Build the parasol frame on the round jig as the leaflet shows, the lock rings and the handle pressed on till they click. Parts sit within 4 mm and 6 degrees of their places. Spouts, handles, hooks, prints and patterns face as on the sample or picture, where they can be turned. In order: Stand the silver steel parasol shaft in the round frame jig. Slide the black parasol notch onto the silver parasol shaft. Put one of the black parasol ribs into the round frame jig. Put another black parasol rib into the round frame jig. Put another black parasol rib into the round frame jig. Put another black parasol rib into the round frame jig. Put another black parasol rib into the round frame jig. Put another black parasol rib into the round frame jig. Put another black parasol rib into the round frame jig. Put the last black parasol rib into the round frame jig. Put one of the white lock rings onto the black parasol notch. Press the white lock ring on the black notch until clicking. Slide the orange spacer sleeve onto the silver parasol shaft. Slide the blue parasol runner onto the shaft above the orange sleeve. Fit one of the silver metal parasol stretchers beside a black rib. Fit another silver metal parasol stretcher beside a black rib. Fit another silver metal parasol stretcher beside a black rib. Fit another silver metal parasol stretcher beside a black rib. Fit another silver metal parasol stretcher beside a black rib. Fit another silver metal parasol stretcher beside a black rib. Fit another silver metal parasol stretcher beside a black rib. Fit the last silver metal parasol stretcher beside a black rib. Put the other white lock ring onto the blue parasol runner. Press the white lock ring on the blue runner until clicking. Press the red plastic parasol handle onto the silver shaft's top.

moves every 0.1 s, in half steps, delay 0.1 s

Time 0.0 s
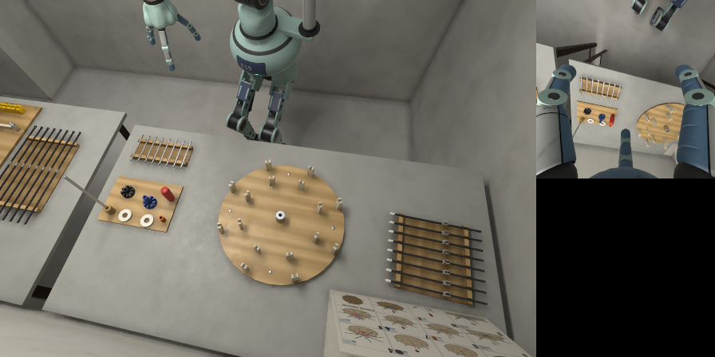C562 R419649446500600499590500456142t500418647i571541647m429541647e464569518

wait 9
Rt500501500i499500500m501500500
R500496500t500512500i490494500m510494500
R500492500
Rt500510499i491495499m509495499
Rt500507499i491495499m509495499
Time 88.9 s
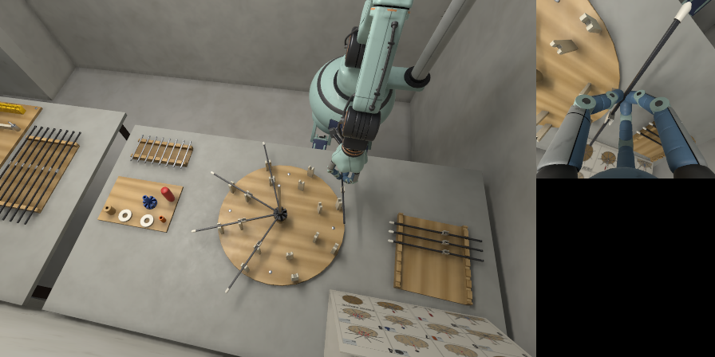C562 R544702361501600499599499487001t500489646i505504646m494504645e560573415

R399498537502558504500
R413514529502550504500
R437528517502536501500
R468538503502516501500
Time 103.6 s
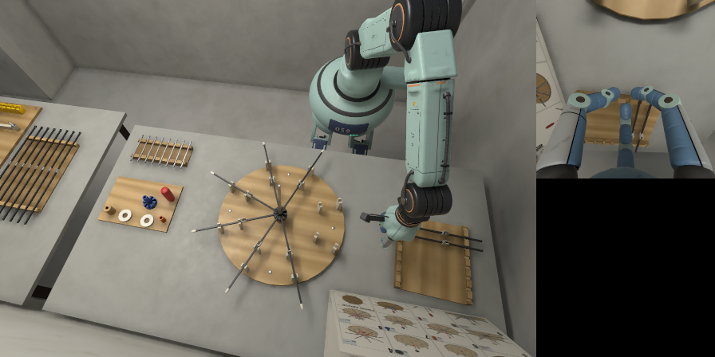C562 R578708316500600500558500582019t500482647i515509647m485509647e568593384

R622510535500464497500
R620512533498462499500
R604524528498468499500
R583534523501474498500
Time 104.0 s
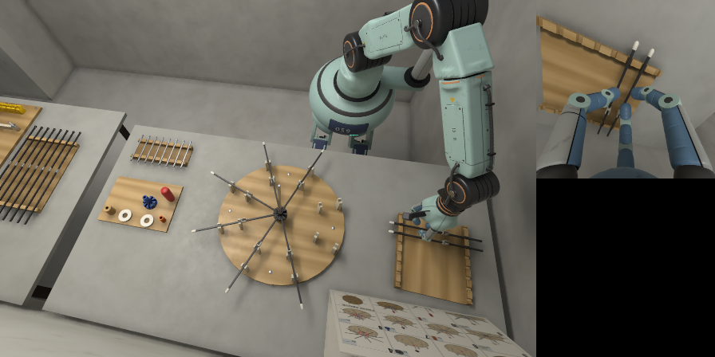C562 R604710323500600499533501594019t500482647i515509647m485509647e579592386

R548540513501486498500
R516540505
R502526501498498499500
hold
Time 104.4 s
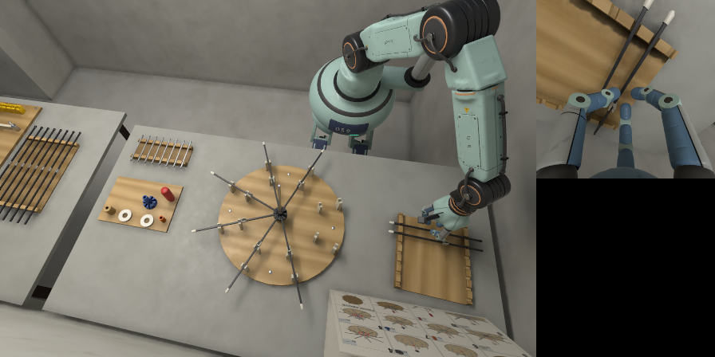C562 R613719325501600500524500597019t500482647i515509647m485509647e585596383

hold
hold
hold
R498506499
R500512500
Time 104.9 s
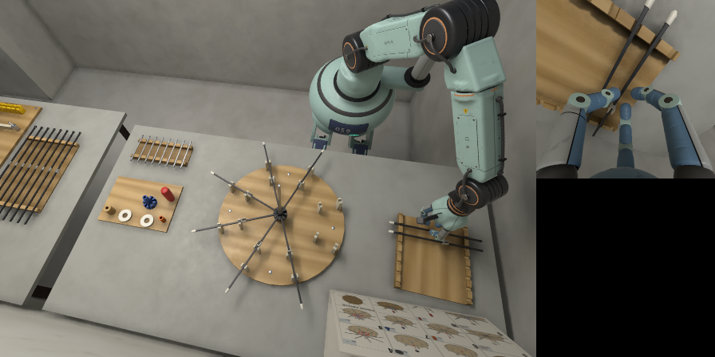C562 R613719325501600499524501597019t500482647i515509647m485509647e585597382

R500520500
R500524500
R500522500
R500514500
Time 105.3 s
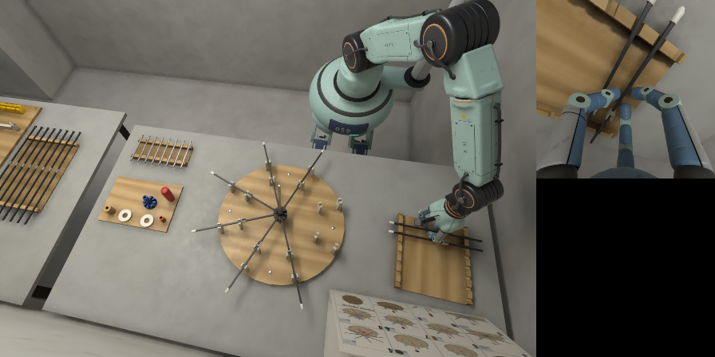C562 R613723325501600499524501597019t500482647i515509647m485509647e586599381

R500506500
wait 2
Rt500505500i496497500m504498500
hold
Rt500505500i495497500m504497500
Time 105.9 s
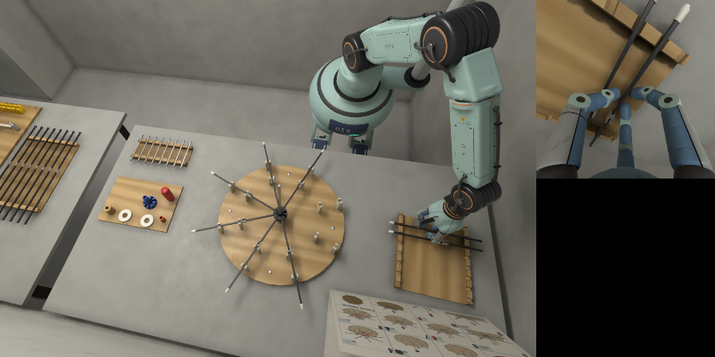C562 R613725325501600499524501597018t500483647i514508647m485508647e586600380

Rt500505500i495497500m505497500
Rt500501500i495497500
Ri495497500m501500500
Ri494496499
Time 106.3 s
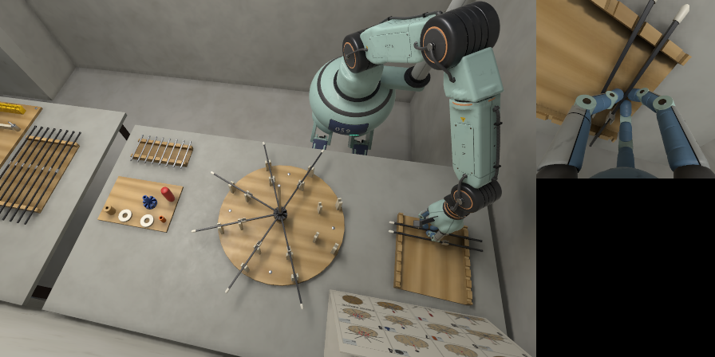C562 R613725325501600499524501597008t500488647i510506648m490506647e586600380

Rt500508496i493495495m508495495
Rt500514493i486491489m516490490
Rt500519490i481488484m520488486
R500488500m517489488
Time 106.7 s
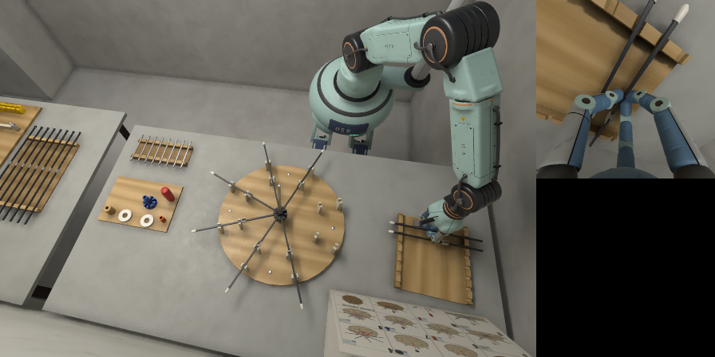C562 R613725325501600499524501597002t500488647i506505646m493505645e586600380

R500468500t500517491i483488487m517489488
R496446502502504501500
R489432502502512501500i482488486
R471438505500532500500
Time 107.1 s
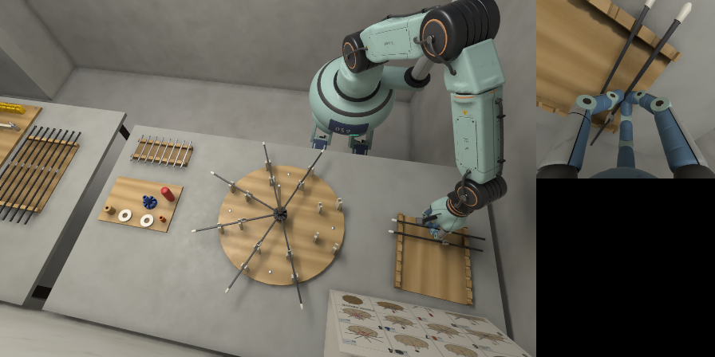C562 R613718325501600499525500597001t500489646i505505646m494505645e585596383

R446458512500556500500
R432476517500572500500
R427486517500578500500
R425488516502580501500
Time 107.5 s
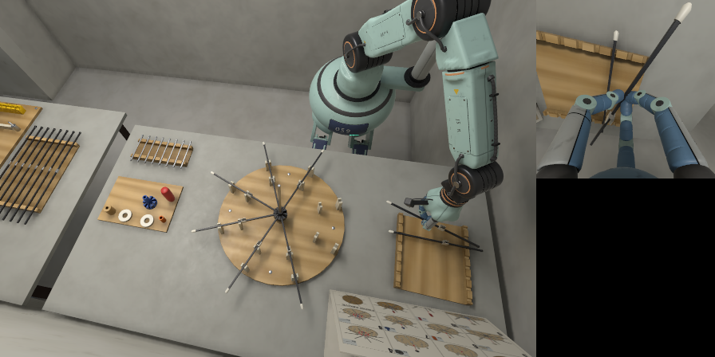C562 R604709327501600499552500585001t500489646i505505646m494505645e579589389

R424490518502580501500
R426490519500578500500
R426488519500580500500
R427488517502580501500
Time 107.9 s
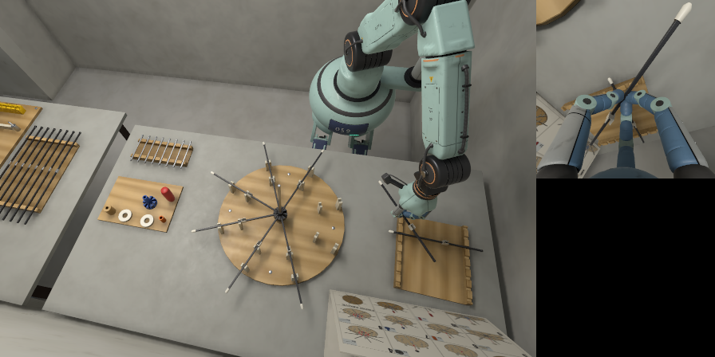C562 R586706332501600499594500533001t500489646i505505646m494505645e571584394

R425490516502578501500
R425490516500580500500
R425490516500580500500
R424490518502580501500
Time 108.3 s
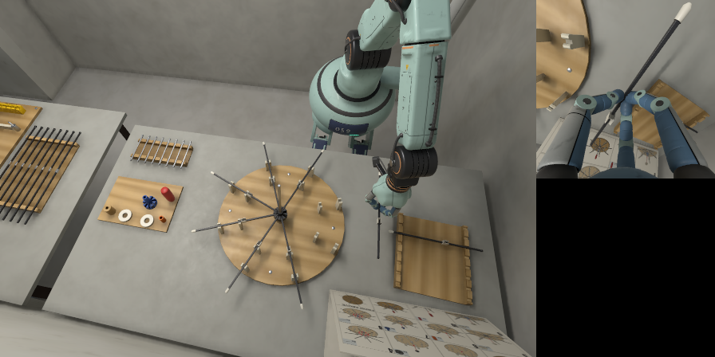C562 R570704335501600499597499474001t500489646i505505646m494505645e565581399

R427490517502578501500
R427490517499580502500
R426490519499580502500
R430498517500574500500
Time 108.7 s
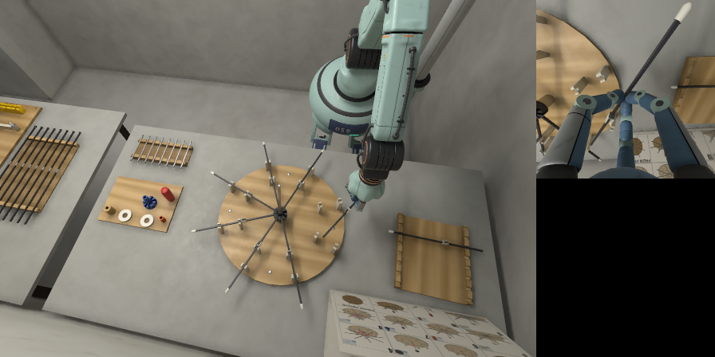C562 R556702339501600499570499429001t500489646i505505646m494505645e561579402

R435514513502564501500
R451530508502546501500
R473538502500522500500
R490530500
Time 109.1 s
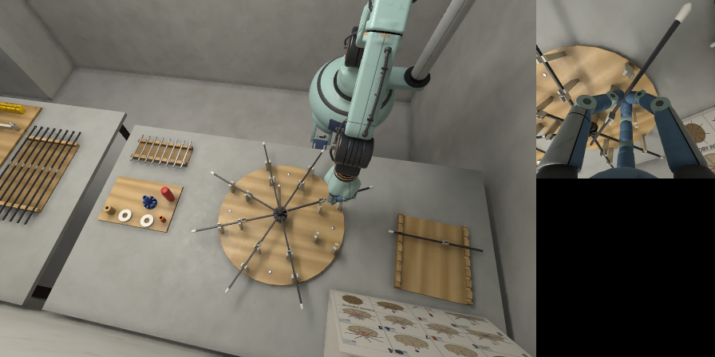C562 R540704342500600499523499403001t500489646i505505646m494505645e556580402

R497514500
hold
hold
hold
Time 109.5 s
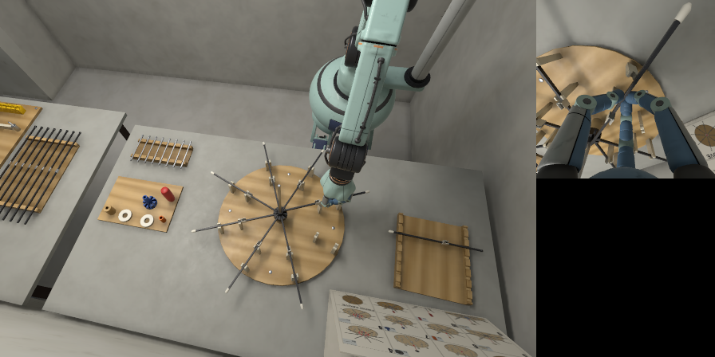C562 R538708342500600499520499402001t500489646i505505646m494505645e555582399

hold
R500502500500500503500
R500506500
R500512500499500504500
R499514502
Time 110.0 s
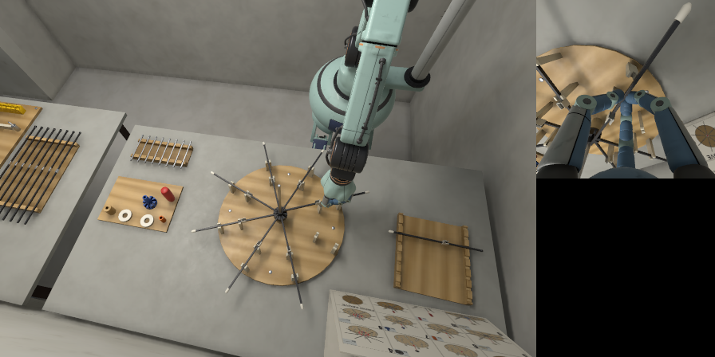C562 R538709342499600499520499402001t500489646i505505646m494505645e555582399

R499516502498502503500
R499518502
R500518500
R500514500
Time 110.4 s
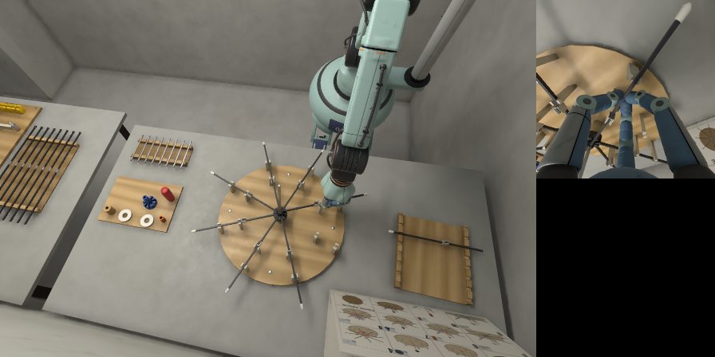C562 R538712343497600498519498402001t500489646i505505646m494505645e555583397

R500510500
R500508500
hold
hold
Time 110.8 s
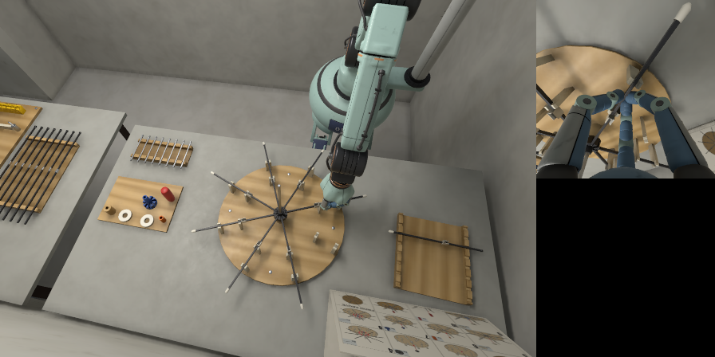C562 R538715342497600498519498402001t500489646i505505646m494505645e554584396

hold
Rt500512493i486491490m513491491
Rt500504498i495497497m505497497
Rt500499500i501500500m499500500
Rt500497500i503501500m497501500
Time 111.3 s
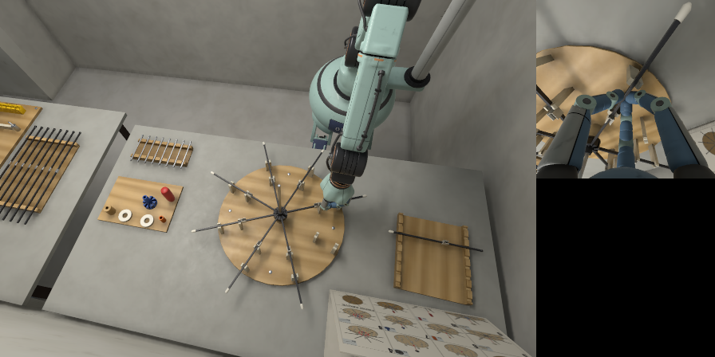C562 R538715342497600498519498402001t500489646i505505646m494505645e554584396

Rt500495500i504502500m496502500
Rt500494500i508504500m493503501
Rt500496500i508503500m492503501
Rt500499500m495502501
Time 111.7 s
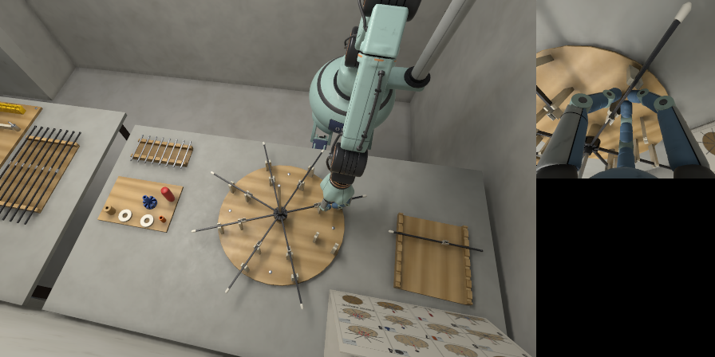C562 R538715342497600498519498402009t500485647i509507646m491507645e554584396

R500496500i502500500
R500478500i501500501
R501458498
R508448496
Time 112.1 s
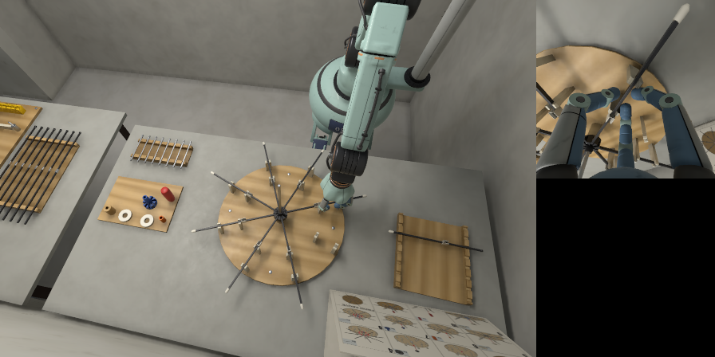C562 R538713342497600498519498402019t500482647i515509646m485509646e555583397

R522450491500504500500
R556472479501510498500
R590494468501516498500
R610508460501518498500
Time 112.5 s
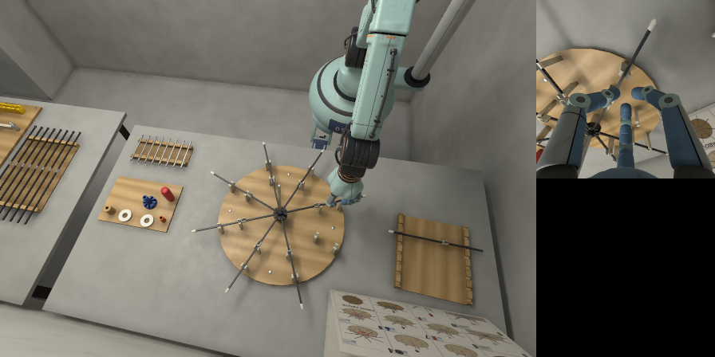C562 R544704340497600498516498401020t500482647i515509647m485509647e558580402

R617512458500520497500
R621512456500520497500
R617512458500520497500
R617514458498520496500
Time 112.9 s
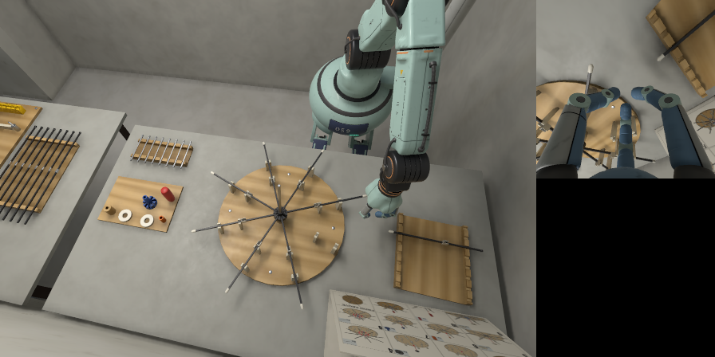C562 R566705332498600499503499400020t500482647i515509647m485509647e566584395

R618514456498520496500
R619514455500520497500
R614516458500520497500
R595528467500516497500
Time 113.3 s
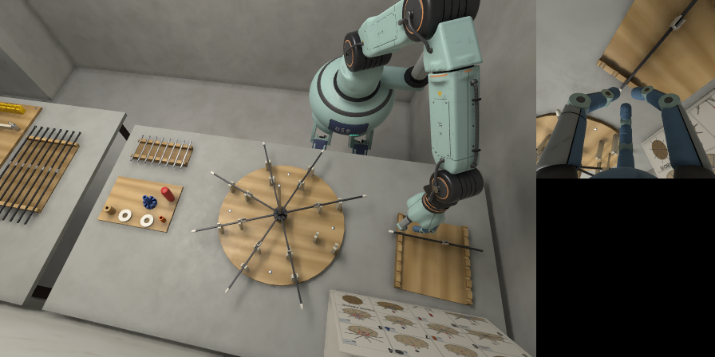C562 R592708323499600499488499401020t500482647i515509647m485509647e576591386

R572540474500512497500
R538542486
R514540495498502499500
R501524498
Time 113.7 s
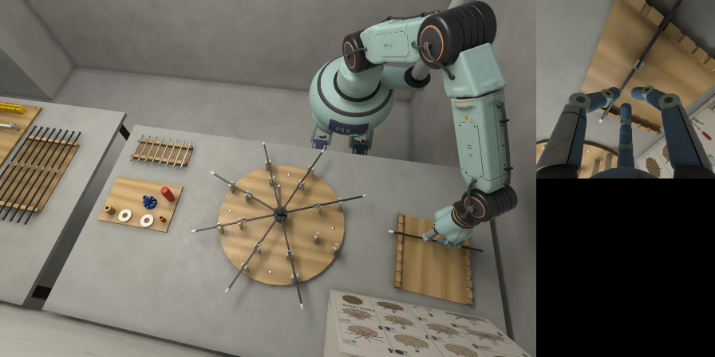C562 R610715316500600500477500403020t500482647i515509647m485509647e585600379

hold
hold
hold
hold
R498504499
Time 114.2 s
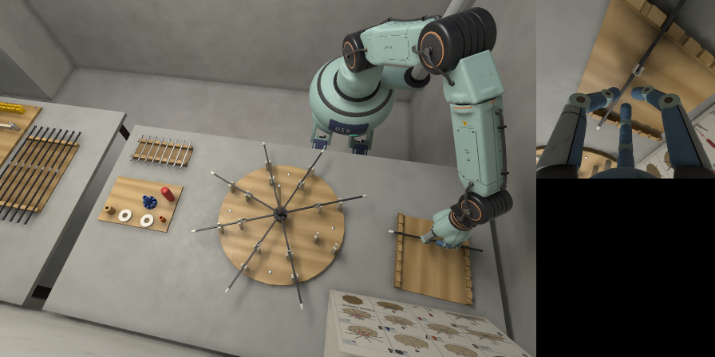C562 R611719316500600499477499403020t500482647i515509647m485509647e585601378

R497512500500502497500
R498520499
R500524500
R500522500
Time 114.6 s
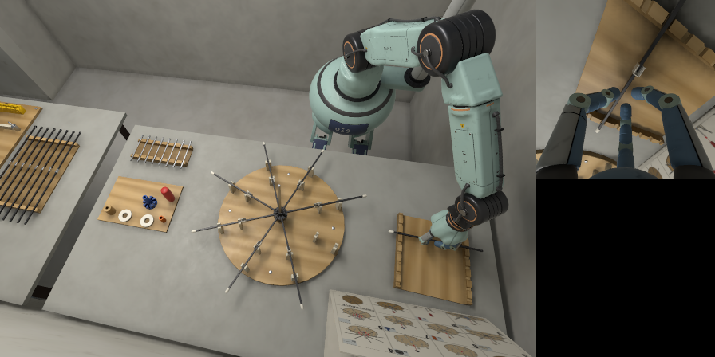C562 R611721316501600499476499403020t500482647i515509647m485509647e585602377

R500514500
R500506500
hold
hold
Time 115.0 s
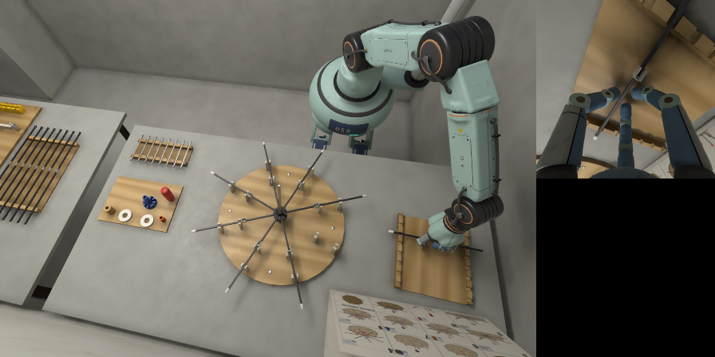C562 R611724315501600499476499403020t500482647i515509647m485509647e585604376

hold
Rt500505500i495497500m504497500
hold
Rt500505500i495497500m504497500
Rt500505500i495497500m505497500
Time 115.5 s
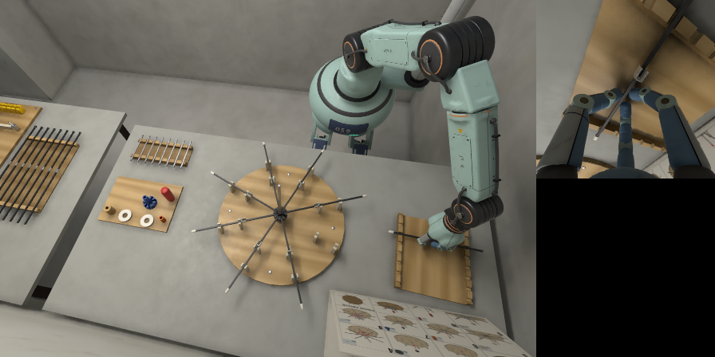C562 R611725316501600499476499403012t500486647i512507647m488507647e585604376

Rt500500499i495497500
Rt500500499i495496499m505497499
Ri499499499m505497499
Rm505497500
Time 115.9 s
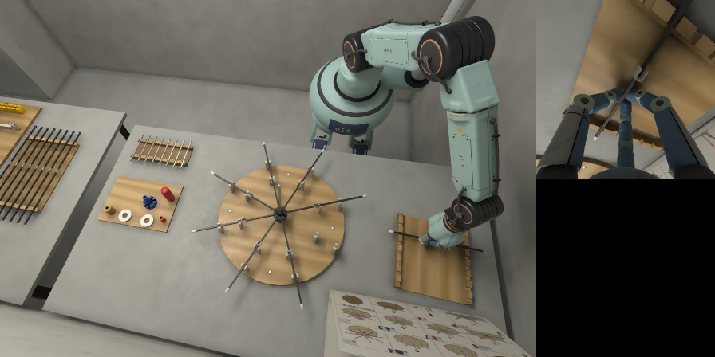C562 R611725316501600499476499403006t500486647i507505647m492505647e585604376

Rt500507497i491495495m507496496
Rt500513493i483490489m513492490
Rt500517491i478487485m518489485
hold
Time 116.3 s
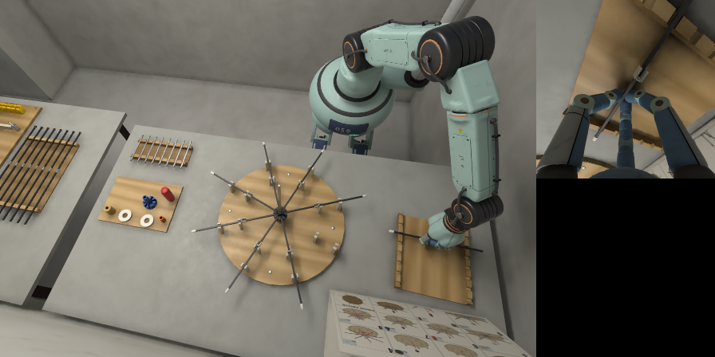C562 R611725316501600499476499403002t500487646i506504646m494504646e585604376

R500488500
R500466500
R494444501500494500500
R486432499500484500500
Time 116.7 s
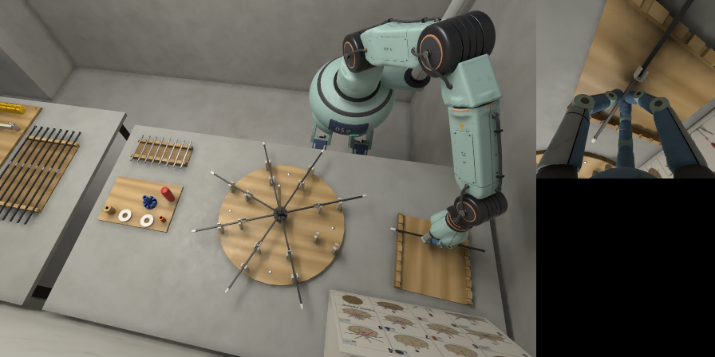C562 R611721316501600499476499403001t500488646i505503646m494503646e585602377

R467440497500466500500
R444460498502442501500
R430476497502426501500
R422486496500418500500
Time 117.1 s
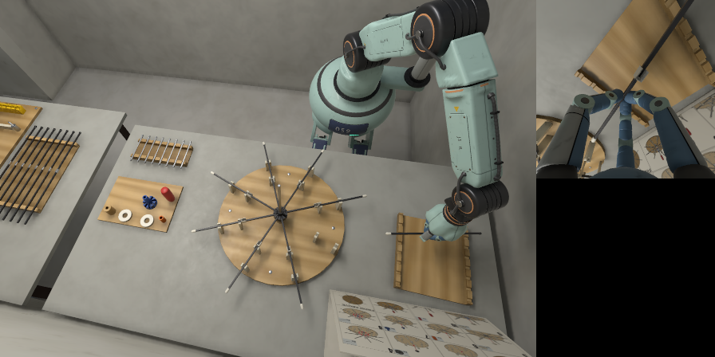C562 R604709315501600499502499400001t500488646i505503646m494503646e580595382

R422488496499418502500
R422490496499418502500
R425490496502418501500
R424490495502418501500
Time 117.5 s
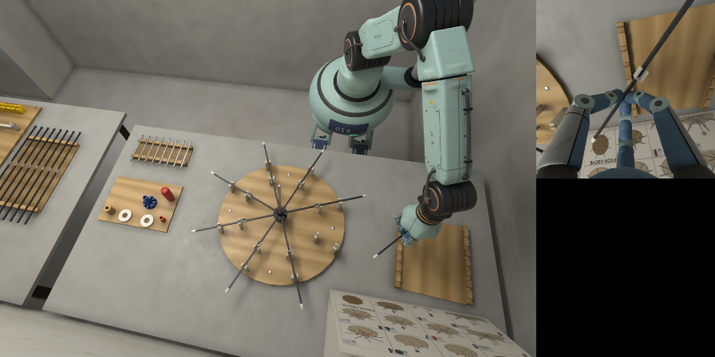C562 R585706315501600499565498424001t500488646i505503646m494503646e573593384

R424490495499416502500
R424490498499416502500
R422488496499416502500
R424488495499418502500
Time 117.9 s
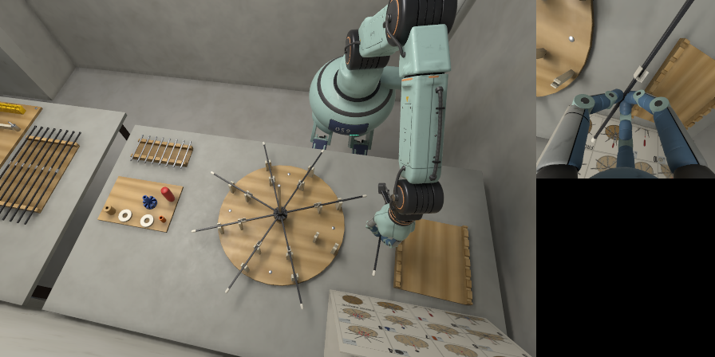C562 R568704314501600499597499476001t500488646i505503646m494503646e566591385

R424490498502418501500
R424490498502418501500
R422490496499418502500
R422490496499416502500
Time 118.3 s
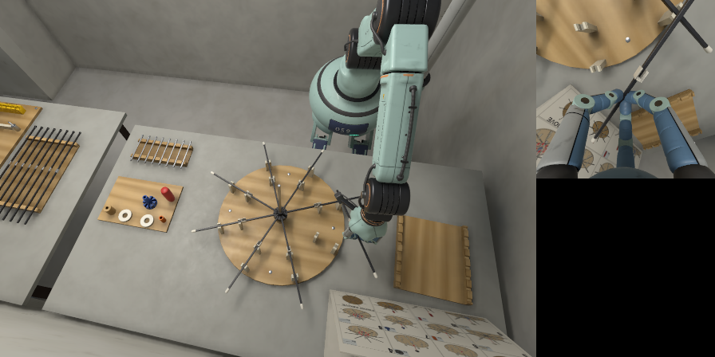C562 R551701313501600500593499536001t500488646i505503646m494503646e559592386

R427500497499422502500
R433514499500430500500
R449528501500450500500
R472538504499474502500
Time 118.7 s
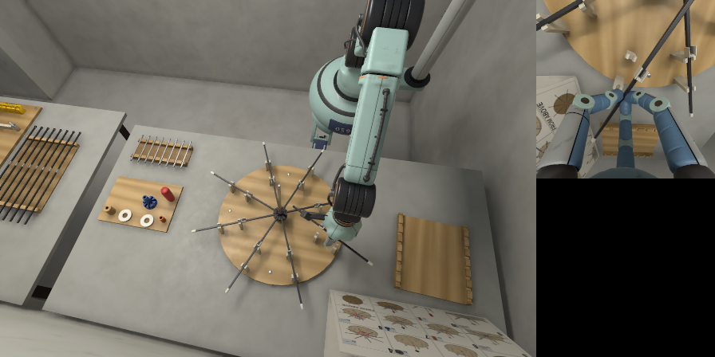C562 R536703313501600499561500580001t500488646i505503646m494503646e553593385

R490530503
R499516502
hold
hold
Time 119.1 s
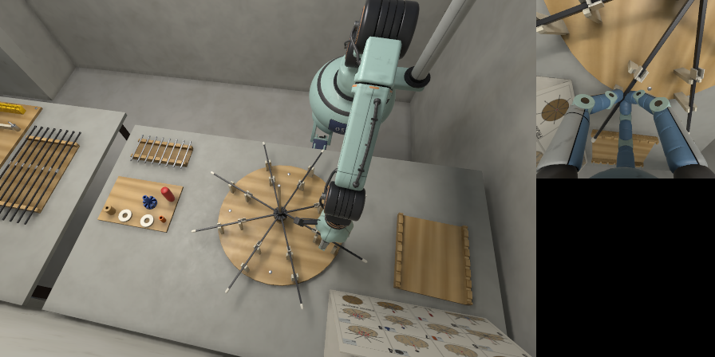C562 R533708313500600499555501583001t500488646i505503646m494503646e551596383

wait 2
R499502502502498501500
R499506502503498502500
R499510502504498505500
R498514503504498505500
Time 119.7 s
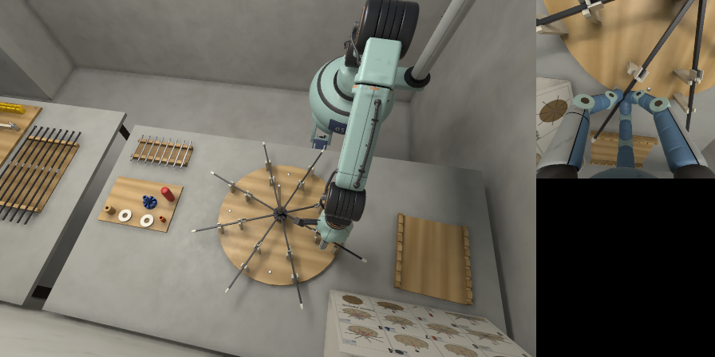C562 R533709314499600500555500584001t500488646i505503646m494503646e551596383

R498518503502498504500
R499520502
R500518500
R500516500
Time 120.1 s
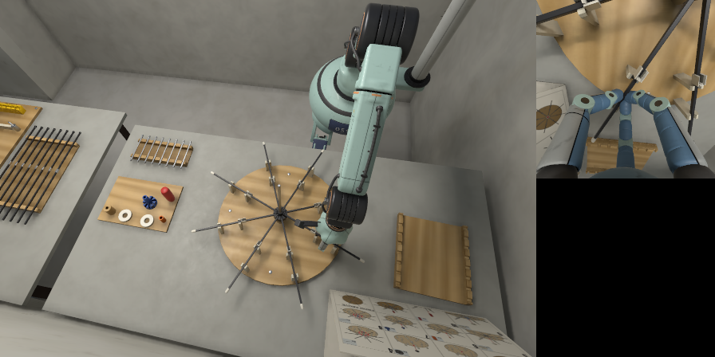C562 R533712314497600501553501585001t500488646i505503646m494503646e551598381

R500512500
R500508500
hold
hold
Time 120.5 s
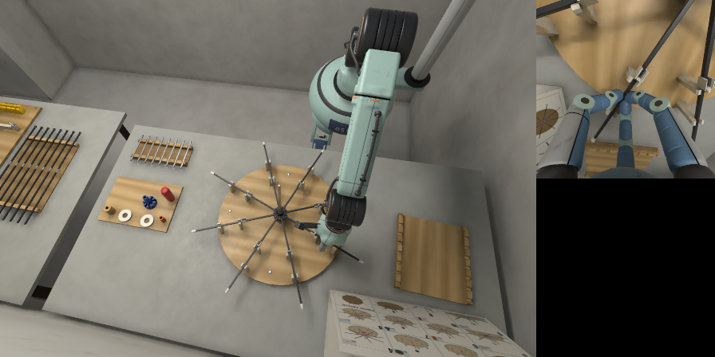C562 R533715314497600501553501585001t500488646i505503646m494503646e551599380

Rt500512494i485491490m514492490
Rt500504498i495497497m505497497
Rt500499500i501500500m499500500
Rt500497500i503501500m498501500
Rt500495500i504502500m496502500
Rt500494500i508504500m493504500
hold
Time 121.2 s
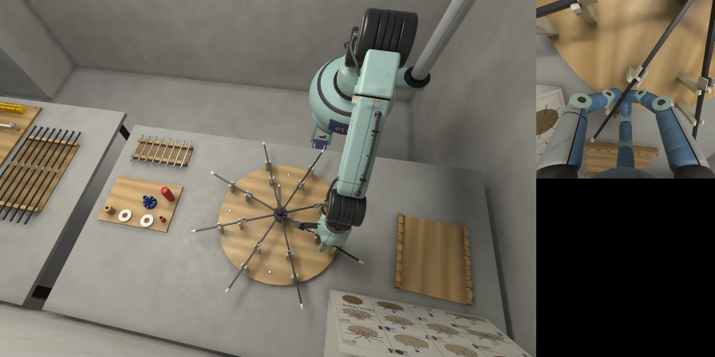C562 R533715314497600501553501585009t500483646i508505646m491505646e551599380

Rt500501500
R500496500
R500476500m499501500
R500454500500502500500i501500500
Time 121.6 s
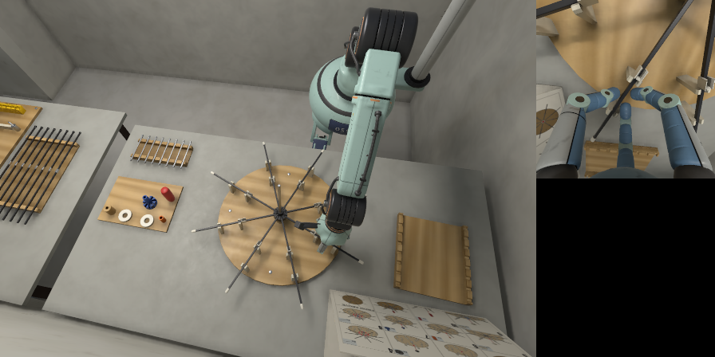C562 R533714314497600502553501585018t500482646i514509646m486508646e551599380

R497444500500514500500
R497444500500532500500
R497454500497556500500
R496464502497574500500
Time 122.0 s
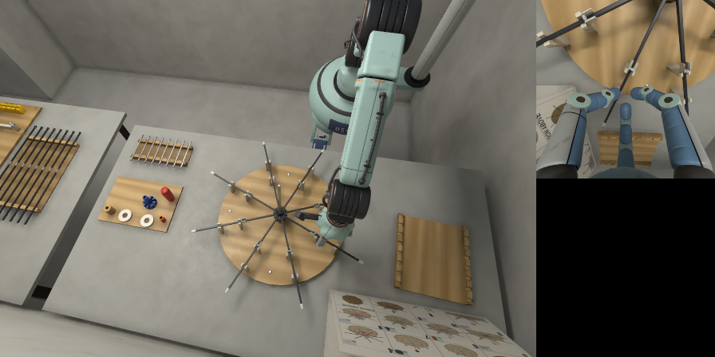C562 R532702314497600501567501574018t500483646i515508646m485509646e552594384

R493470502497582500500
R492474501497584500500
R490476503497584500500
R488478503499584502500
